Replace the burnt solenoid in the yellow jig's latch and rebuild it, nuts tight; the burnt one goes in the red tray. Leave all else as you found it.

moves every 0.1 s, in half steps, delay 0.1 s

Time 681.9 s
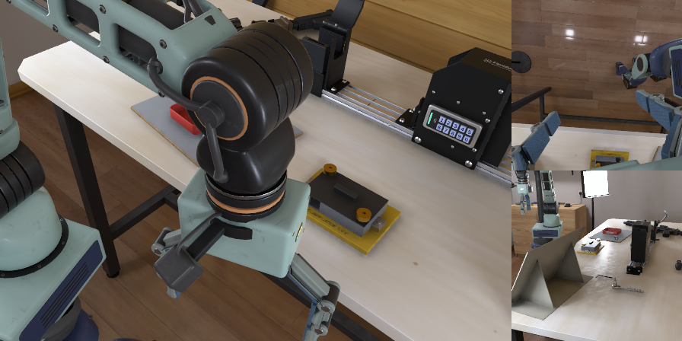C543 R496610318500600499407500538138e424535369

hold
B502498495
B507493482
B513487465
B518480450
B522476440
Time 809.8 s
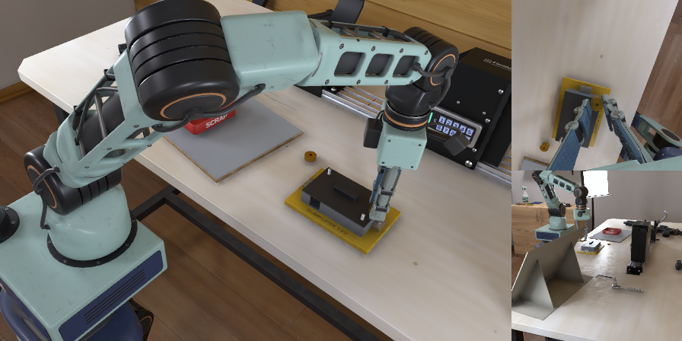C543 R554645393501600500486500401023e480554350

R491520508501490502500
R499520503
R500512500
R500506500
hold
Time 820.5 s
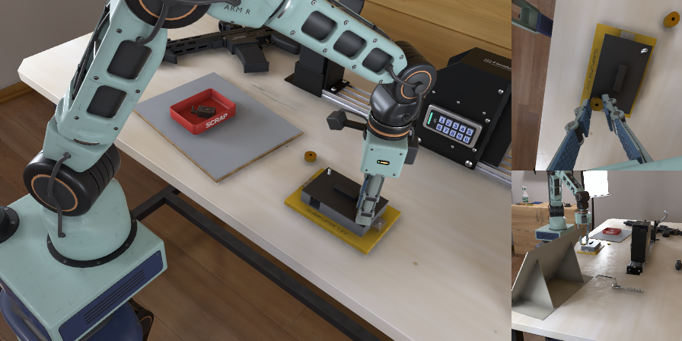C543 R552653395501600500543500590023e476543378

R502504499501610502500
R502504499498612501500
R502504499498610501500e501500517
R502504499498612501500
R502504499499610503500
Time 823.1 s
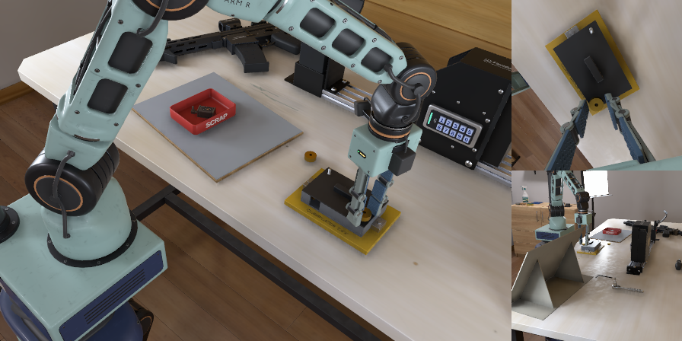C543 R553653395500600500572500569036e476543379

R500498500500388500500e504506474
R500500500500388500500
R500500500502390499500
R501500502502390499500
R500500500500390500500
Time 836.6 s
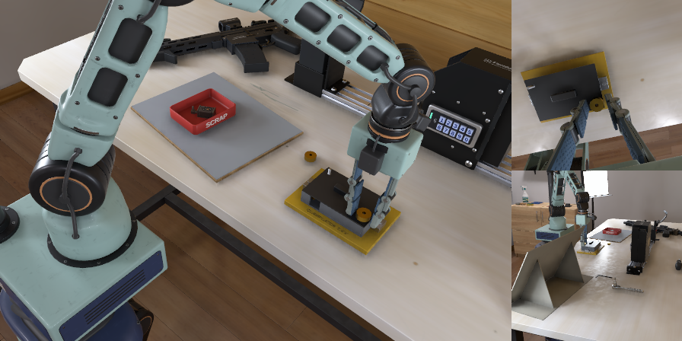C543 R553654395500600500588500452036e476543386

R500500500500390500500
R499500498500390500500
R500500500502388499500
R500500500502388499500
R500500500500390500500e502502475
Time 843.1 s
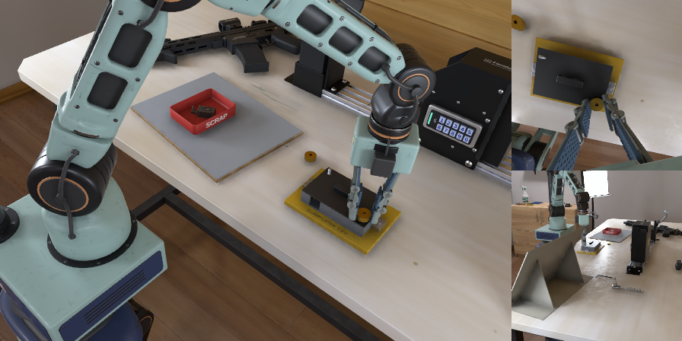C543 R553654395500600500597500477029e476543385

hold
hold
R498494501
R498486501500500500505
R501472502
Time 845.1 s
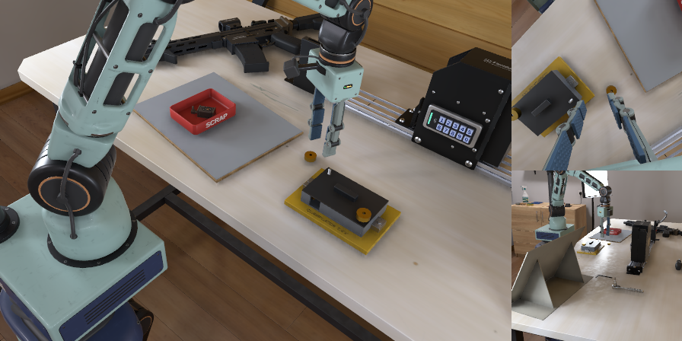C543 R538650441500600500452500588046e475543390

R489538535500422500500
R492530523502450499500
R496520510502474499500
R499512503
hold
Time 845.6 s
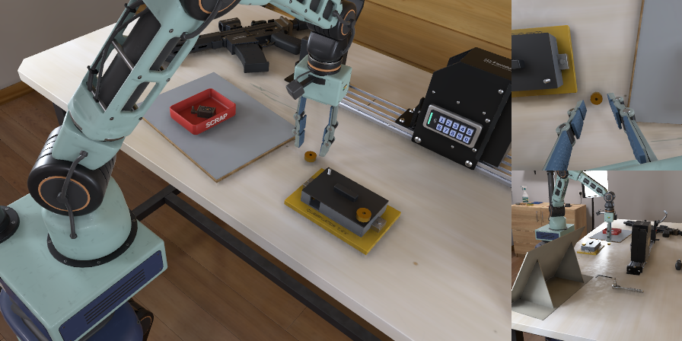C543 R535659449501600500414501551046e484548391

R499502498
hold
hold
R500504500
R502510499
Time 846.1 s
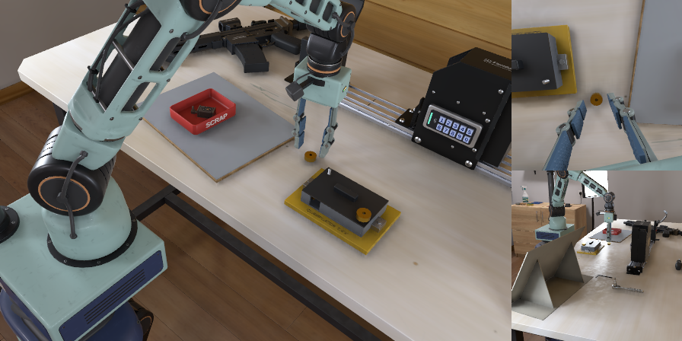C543 R535659448501600500414501551046e484548391

R502516499
R500522500
R500522500
R500520500
R500514500
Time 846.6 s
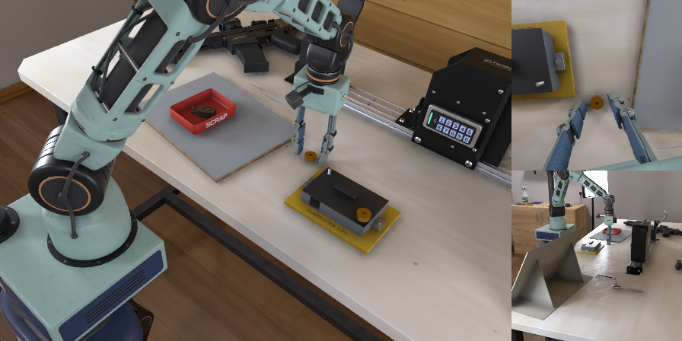C543 R535664448501600500414501551046e486549391

R500508500
hold
hold
R500500500501500502460
R500500500501500502460
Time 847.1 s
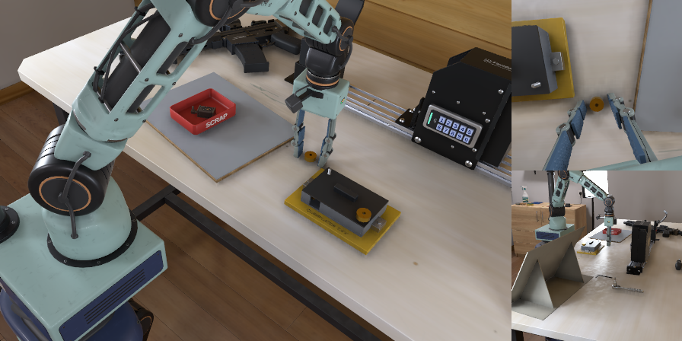C543 R535665448500600500414500551046e487550392

R500500500500500500460
R500500500500500500461
hold
hold
hold
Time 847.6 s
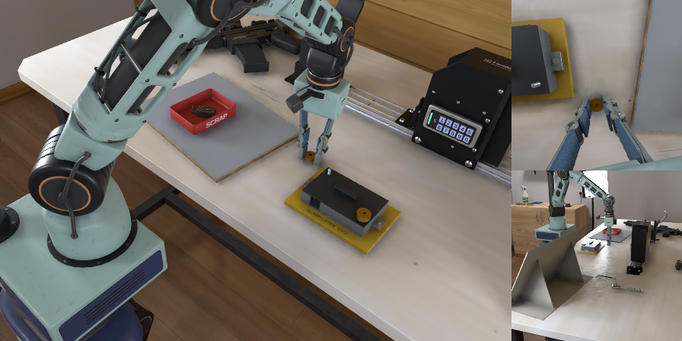C543 R535665448500600500414500551023e487550391

hold
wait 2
R499494498
R499484498
R499472498500494500500
R501460497500482500500
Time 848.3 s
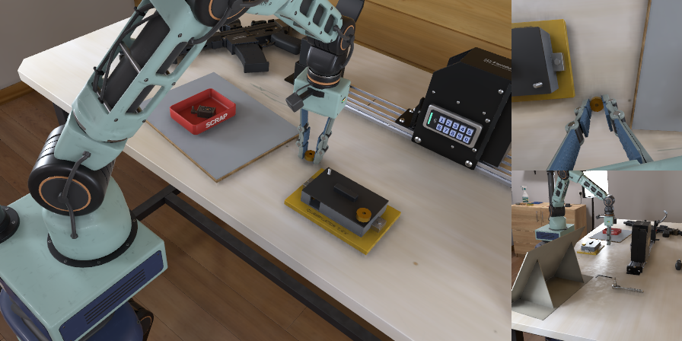C543 R535663448500600500414500551023e485549391

R503448492500454500500
R506442482500426500500e488492466
R506444473500408500500e493496457
R509452466500398500500
R511466459500394500500
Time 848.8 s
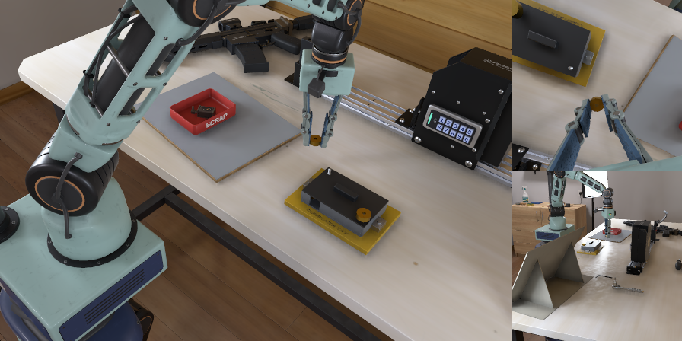C543 R537649443500600500400500492023e482546382

R515480453500394500500
R514492451500394500500e509514444
R512498451500392500500
R510500457500392500500
R509500466500396500500
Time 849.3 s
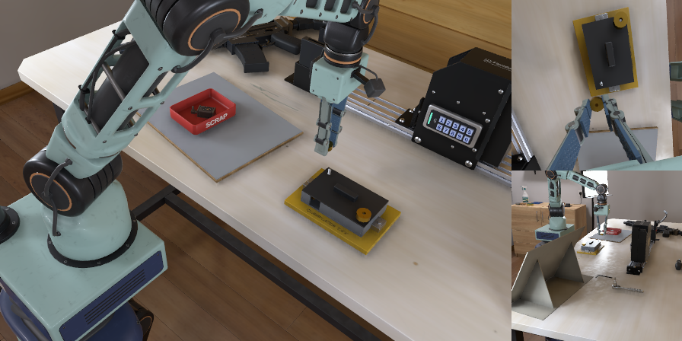C543 R539645432500600500445500416023e483549370

R507502475500408500500
R504506483500426500500
R502514490500454500500
R501520497500480500500e515516485
R500518500e511512491
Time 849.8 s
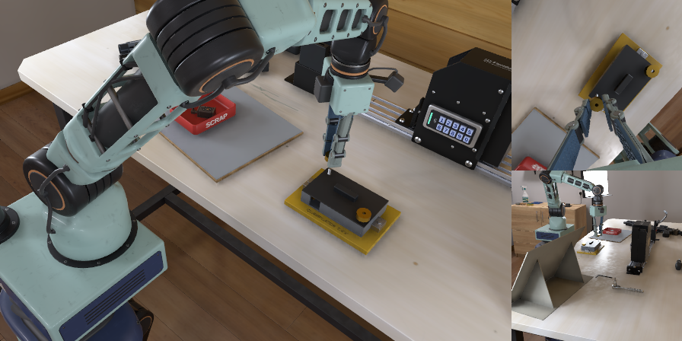C543 R541647425500600500518500402023e487554360

R500512500e504504498
hold
hold
R500500500
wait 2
R503502501
R503506501
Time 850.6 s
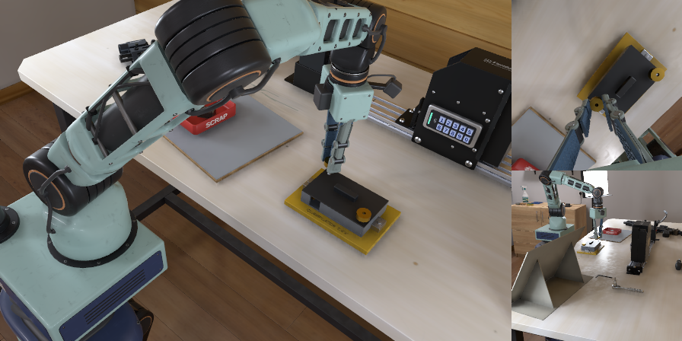C543 R541649425500600500520500402023e488556359

R503510501
R500514500
R499514498
R500512500
R500508500
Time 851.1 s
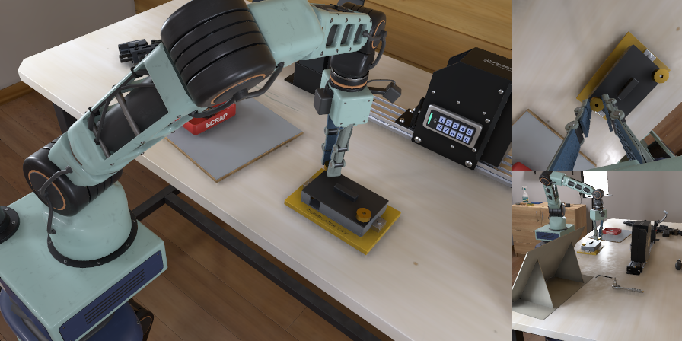C543 R542653425500600500520500402023e490557360

hold
hold
hold
R502500499500546500500
R500500500500592500500
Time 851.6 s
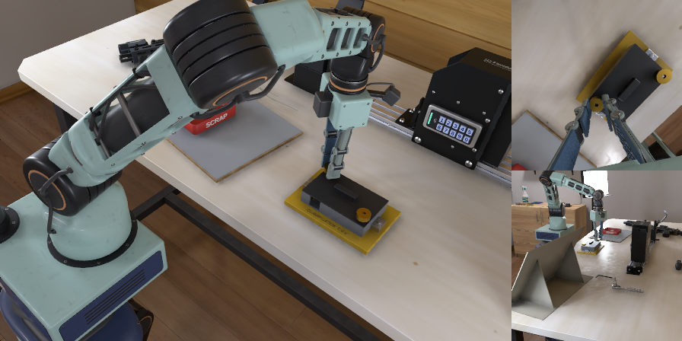C543 R541654426500600500520500402023e490557359

R500500500500608500500
R500500500498612501500e477472534
R500500500498612501500
R502500499498610501500
R502500499498612501500
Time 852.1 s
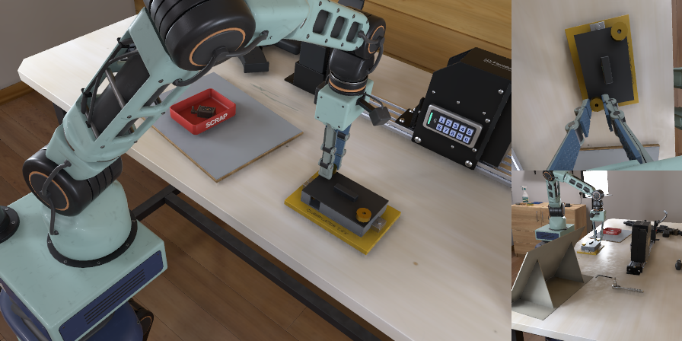C543 R541653425500600501430501428023e484550368

R502500499498610501500
R500500500499610503500e488488529
R500500500499612503500
R502500499499612503500
R502500499499612503500
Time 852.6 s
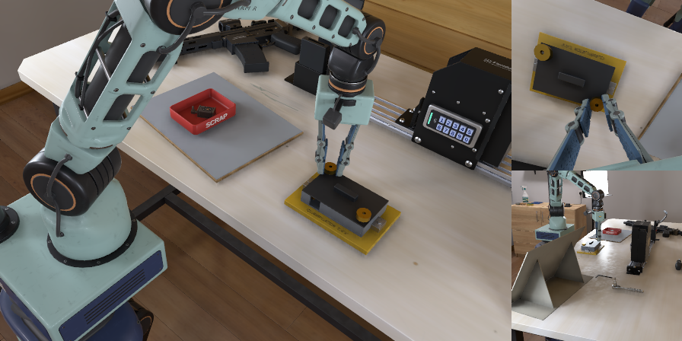C543 R541653425501600500407500536023e478544379

R502502499499610503500
R502502499498610501500e493496520
R500502500498612501500
R502502499499610503500
R502502499499610503500
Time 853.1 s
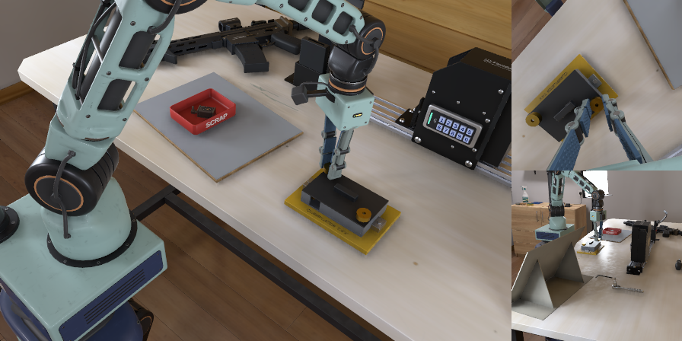C543 R541653425500600500485500599023e475542386

R502502499498612501500
R500502500498612501500e492498517
R502502499498612501500
R502502499498610501500
R502502499498610501500
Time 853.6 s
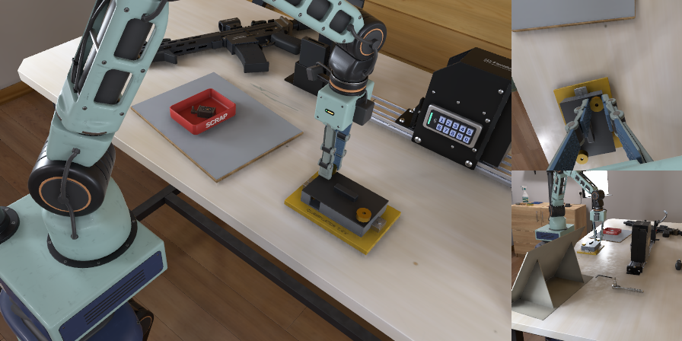C543 R541653425500600500572500569023e473542390

R502502499498612501500
R502502499498612501500e497498514
R502502499498612501500
R502502499498604501500
R502502499498564501500
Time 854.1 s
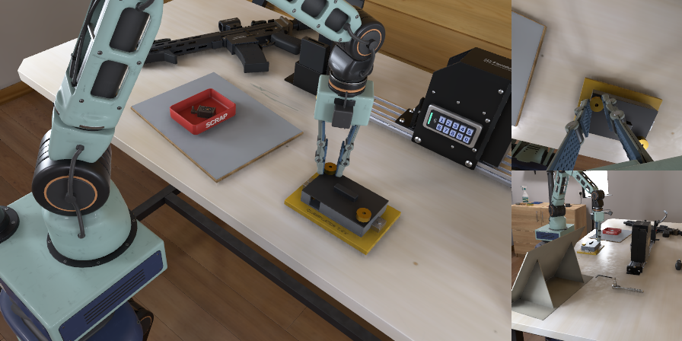C543 R541653425501600501596500471023e471541395

hold
hold
hold
R502502499501500502512
hold
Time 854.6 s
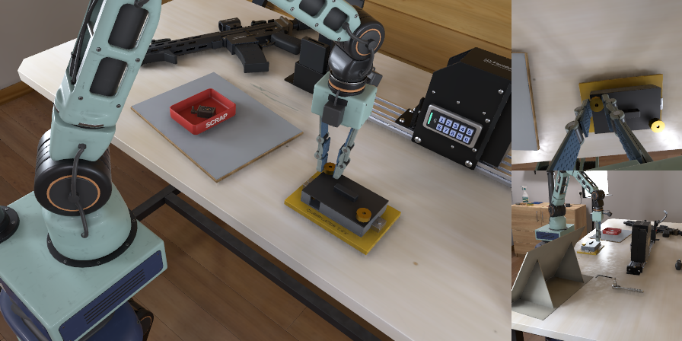C543 R541653425500600501583500445023e471541396

hold
R498500501498498501500
hold
hold
R500500500500474500500
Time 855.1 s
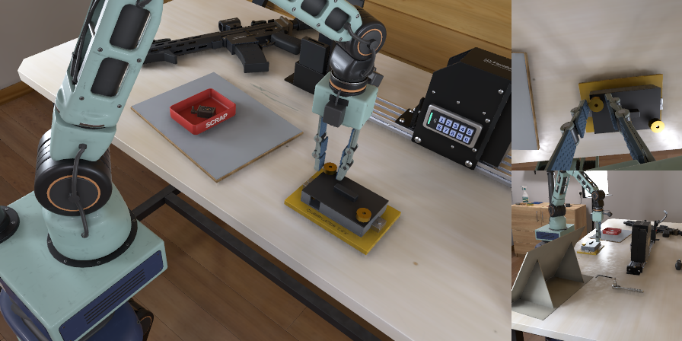C543 R542653425500600500584500445035e471541396

R500500500502430499500
R500500500502400499500
R500500500500390500500e508502479
R500500500500388500500
R500500500502390499500
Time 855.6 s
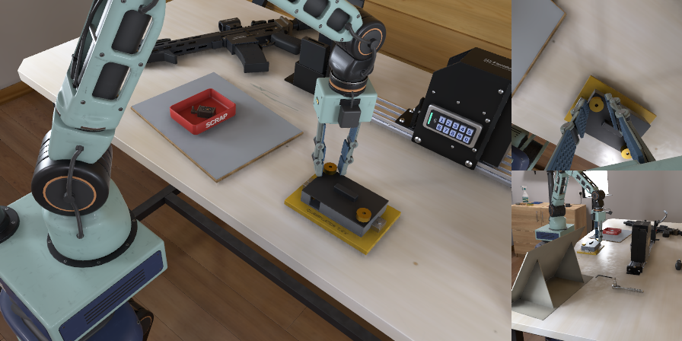C543 R542654425500600500596500529035e473541392

R500500500502390499500
R500500500500388500500
R500500500500388500500e510504478
R500500500500388500500
R499500498502390499500
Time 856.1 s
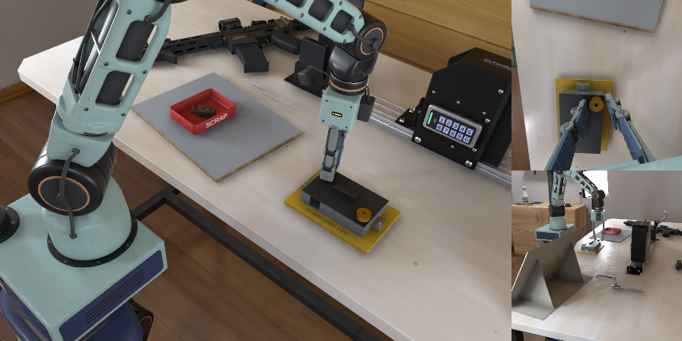C543 R542653425500600500521500598035e475542387

R500500500502390499500
R500498500500390500500
R501498502500388500500e514510472
R501500502502388499500
R499500498502390499500
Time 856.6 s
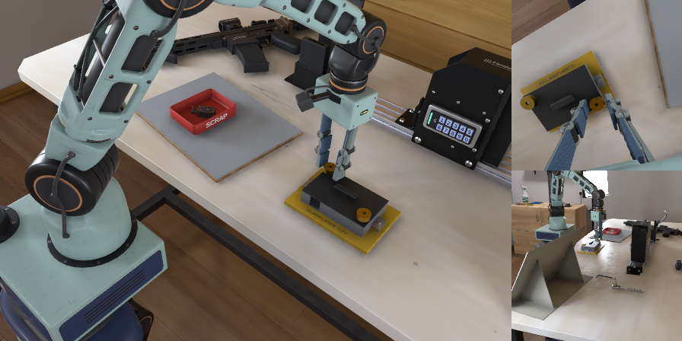C543 R542653425500600500426500567035e477544381

R500500500500388500500
R500500500500388500500
R500500500502390499500e518514466
R499500498502390499500
R500500500500388500500
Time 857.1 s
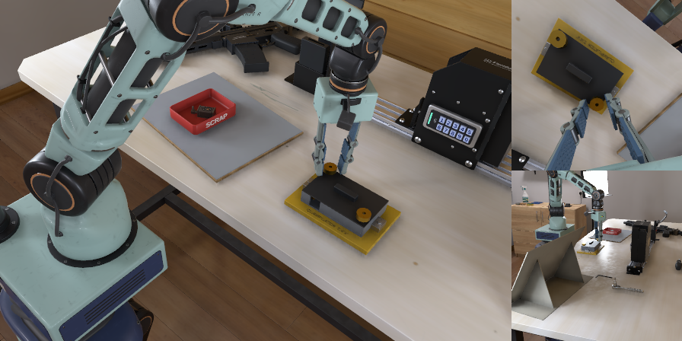C543 R541653425500600500405500468035e481547373

R501500502500388500500
R500500500502388499500e521524463
R499500498502390499500
R499500498501390497500
R500500500501390497500e525532461
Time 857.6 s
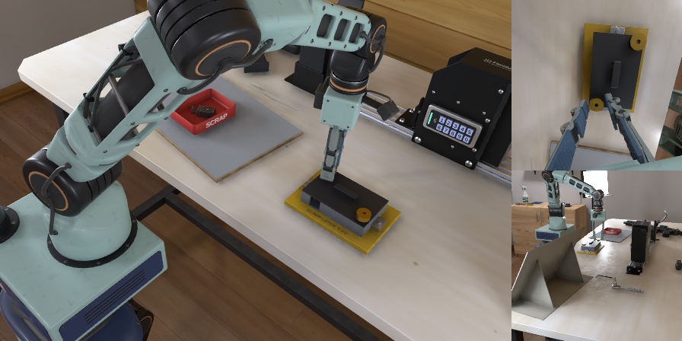C543 R542653425500600500481500402035e487553363

R500500500500414500500
R502500499500460500500
R501500502500490500464
R498500501
hold
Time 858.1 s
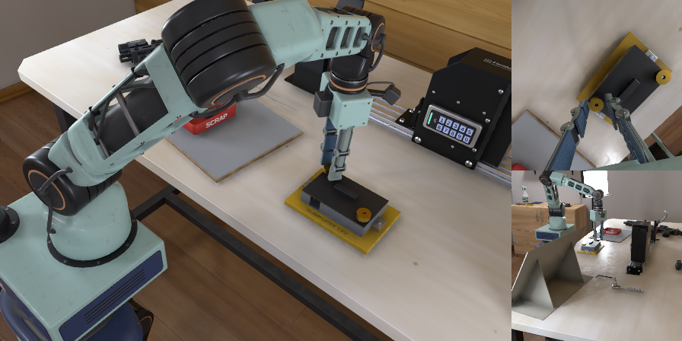C543 R542653425500600500521500402027e490557359

hold
hold
hold
R500500500500526500500
R500500500500570500500
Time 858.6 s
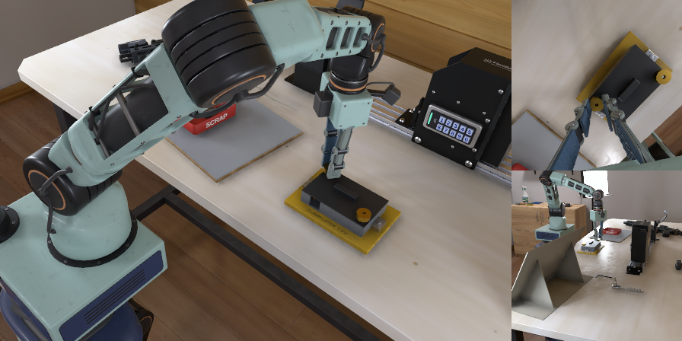C543 R542653426500600500518500402023e490557359

R500500500498600501500
R500500500499610503500
R500500500499612503500e479476533
R500500500498610501500
R500500500498610501500
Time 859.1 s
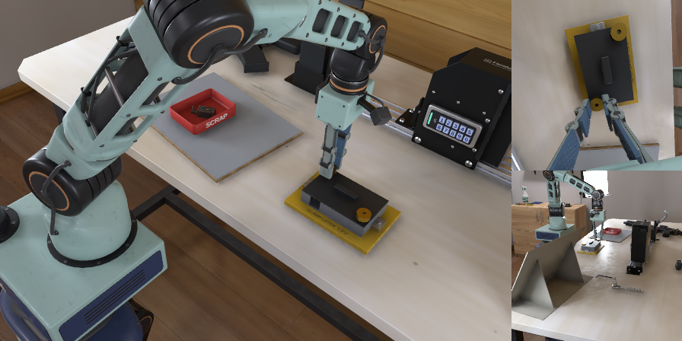C543 R542653425500600501430500429023e484550368

R500502500498612501500
R500502500498610501500e487486531
R501502502499610503500
R501502502499612503500
R501502502499612503500
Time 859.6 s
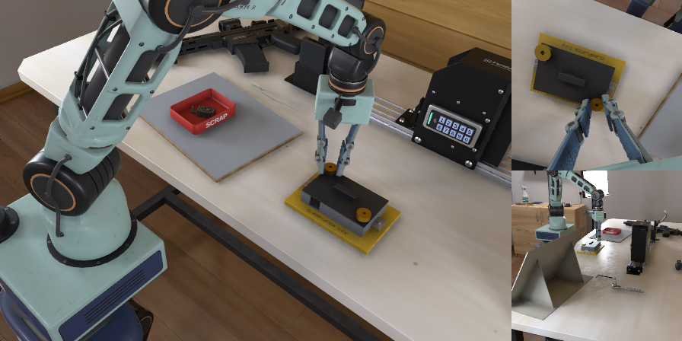C543 R541653425501600501407500536023e478544379

R503502501499610503500
R503502501499612503500e494496522
R503502501499610503500
R503502501498610501500
R502502499498612501500
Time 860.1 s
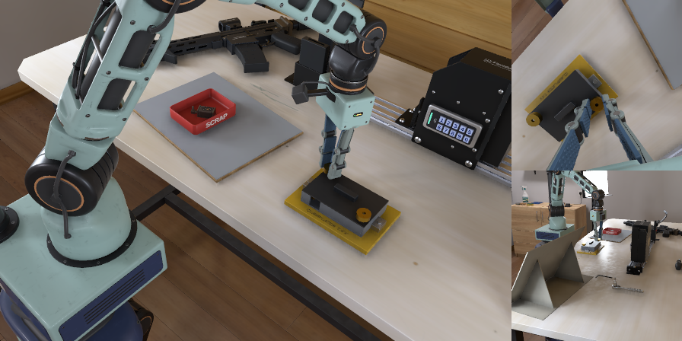C543 R541653425500600500485500599023e475542386

R502502499500612500500e492498517
R502502499498612501500
R502502499498612501500
R502502499498610501500
R502502499498610501500
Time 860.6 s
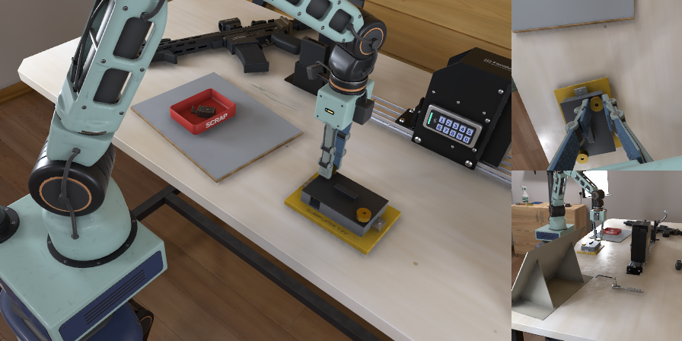C543 R541653426500600501572500569023e473542390

R502502499498610501500e497498514
R502502499498612501500
R502502499498610501500
R502502499499610503500
R502502499499586503500
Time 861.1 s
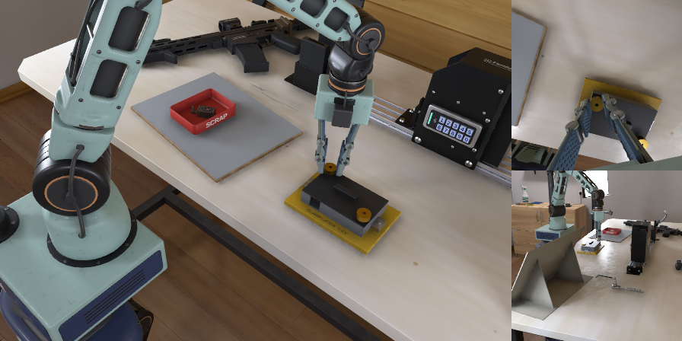C543 R541653426501600501592500461023e471541395

R502502499498542501500
hold
hold
R502502499498498501512
hold
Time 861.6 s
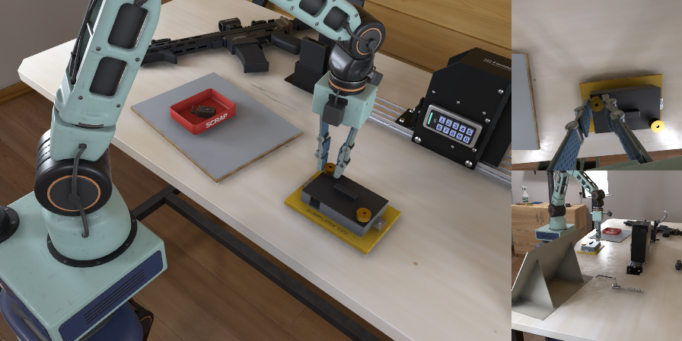C543 R541653426500600500584500445023e470541396

R502502499500500500500
hold
R497500499500492500500
R498500501500452500500e505502487
R500500500500410500500
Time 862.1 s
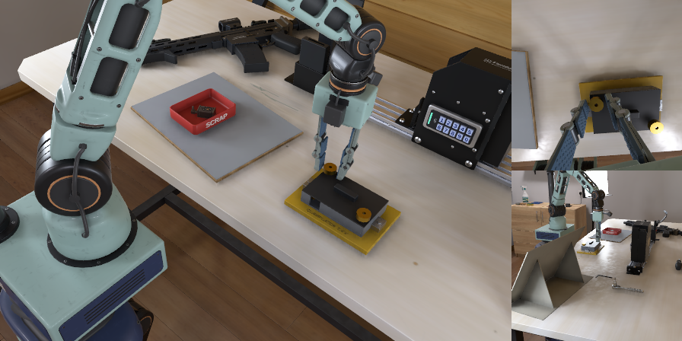C543 R542653425500600500587500451036e471541396

R500500500500392500500
R500500500500390500500
R500500500502388499500
R500500500502388499500
R498500501500388500500e510504478
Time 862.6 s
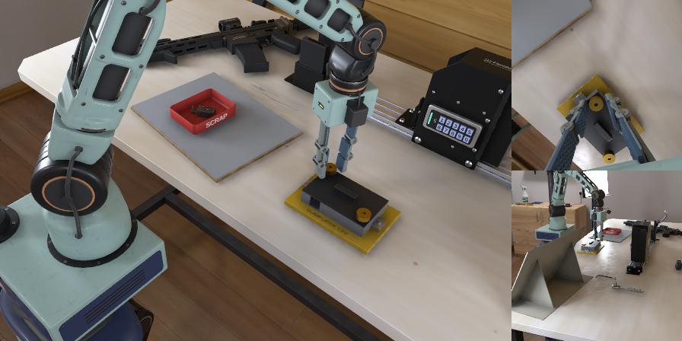C543 R542653425501600500581499558036e472541391

R500500500500390500500
R502500499500390500500
R500500500500390500500
R500500500502390499500
R500500500502390499500e511506476
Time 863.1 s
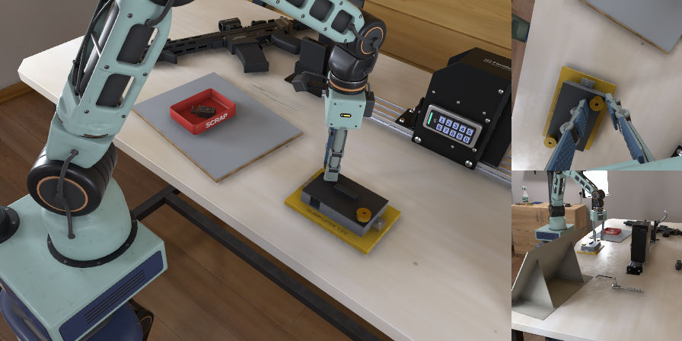C543 R542653425500600500490500600036e475542386

R500500500500388500500
R500500500500388500500
R500500500500390500500
R500500500500390500500e515510470
R500500500502388499500
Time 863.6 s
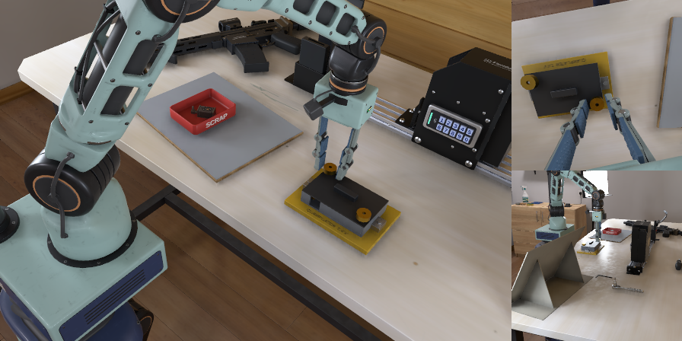C543 R542653425500600500408500540036e478544379

R500500500502390499500
R498500501500388500500
R500500500500390500500
R502500499502388499500e521520463
R499500498502390499500
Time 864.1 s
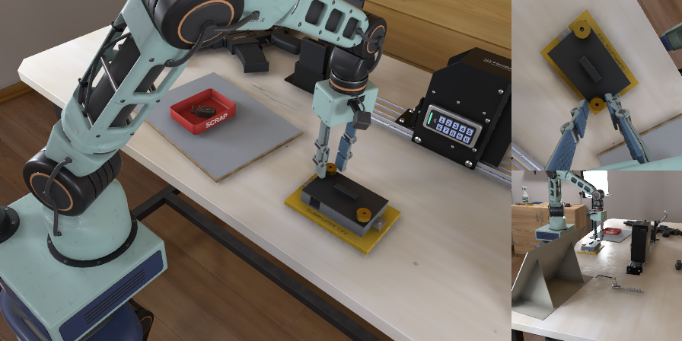C543 R542653425500600500420500440036e483548370

R500500500500390500500
R498500501500390500500e526530463
R500502500502390499500
R501500497502398499500
R500500500500436500500
